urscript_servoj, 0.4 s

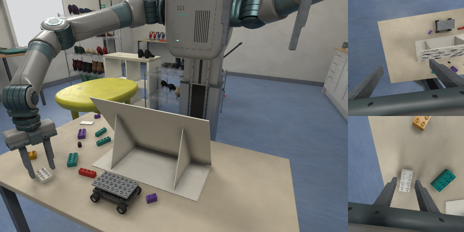R joints 76 32 -107 62 90 -62 -42, 710 -315 777, 0 0 -100, -96 29 0, 50. L joints 114 51 -95 108 109 -99 58, 551 285 1216, 0 0 -100, 0 -100 0, 128. Torso joints 782. Base. Camera 1050 301 1249, -84 -34 -42, -39 92 3
servoj([1.3182, 0.5665, -1.8654, 1.0844, 1.5749, -1.0877, -0.7267]) # right
rq_move(155) # right
servoj([1.9904, 0.8814, -1.6529, 1.8784, 1.8968, -1.7194, 1.0106]) # left
rq_move(0) # left
set_torso([0.782])
set_base([0.000, 0.000, 0.0000])

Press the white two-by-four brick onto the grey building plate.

servoj([1.2901, 0.5421, -1.8667, 1.0333, 1.5823, -1.0698, -0.7569]) # right
